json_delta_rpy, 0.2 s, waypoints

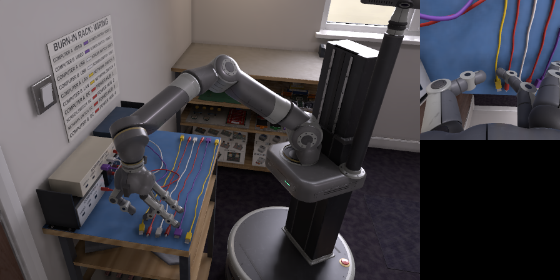R 704 86 26, 0 0 -100, -84 54 0, 20, tips 0 -20 158, 30 123 159, 0 23 178, -30 125 157. Base. Camera 811 856 756, -34 -78 -52, -92 38 3

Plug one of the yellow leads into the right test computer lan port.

{"arm": {"position": {"x": 4.9, "y": -2.4, "z": -0.1}, "rotation": {"roll": 0.5, "pitch": 0.1, "yaw": 0.1}, "grip": 0.12, "thumb": {"thumb_x": 0.0, "thumb_y": -0.1, "thumb_z": -0.1}, "index": {"index_x": 0.0, "index_y": 3.1, "index_z": -3.0}, "middle": {"middle_x": 0.0, "middle_y": -0.3, "middle_z": 0.0}, "ring": {"ring_x": 0.0, "ring_y": -0.1, "ring_z": -0.3}}, "base": {"forward": 0.2, "left": 0.0, "turn_left": 0.0}}
